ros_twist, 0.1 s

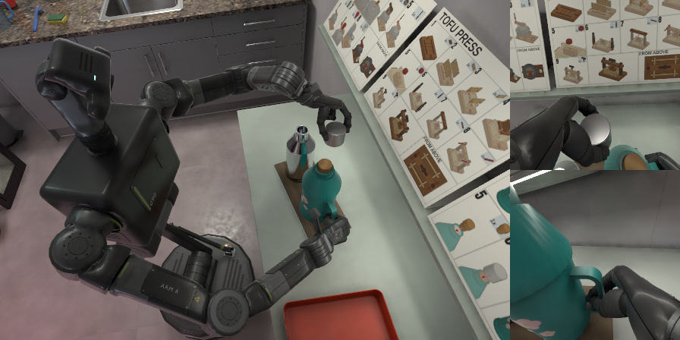R 550 120 896, -24 66 -71, 94 35 0, 0, tips 15 49 122, 24 47 124, 5 50 126, -10 43 56, -22 42 51. L 529 269 1161, 30 -40 -86, -80 -61 1, 54, tips 16 -12 124, 24 -80 125, 6 -82 125, -10 -43 56, -22 -42 51. Base. Camera 445 -368 1849, -15 56 -82, 98 17 -7

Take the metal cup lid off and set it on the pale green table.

right_twist: {linear: {x: 0.000, y: 0.000, z: 0.000}, angular: {x: 0.00, y: 0.00, z: 0.00}}
right_gripper: {position: 0.000}
right_thumb: {thumb_x: 0.000, thumb_y: 0.000, thumb_z: 0.000}
right_index: {index_x: 0.000, index_y: 0.000, index_z: 0.000}
right_middle: {middle_x: 0.000, middle_y: 0.000, middle_z: 0.000}
right_ring: {ring_x: 0.000, ring_y: 0.000, ring_z: 0.000}
right_little: {little_x: 0.000, little_y: 0.000, little_z: 0.000}
left_twist: {linear: {x: -0.009, y: 0.203, z: -0.104}, angular: {x: -0.01, y: 0.00, z: 0.27}}
left_gripper: {position: 0.039}
left_thumb: {thumb_x: 0.000, thumb_y: 0.000, thumb_z: 0.000}
left_index: {index_x: 0.000, index_y: 0.000, index_z: 0.000}
left_middle: {middle_x: 0.000, middle_y: 0.000, middle_z: 0.000}
left_ring: {ring_x: 0.000, ring_y: 0.000, ring_z: 0.000}
left_little: {little_x: 0.000, little_y: 0.000, little_z: 0.000}
cmd_vel: {linear: {x: 0.000, y: 0.000}, angular: {z: 0.00}}
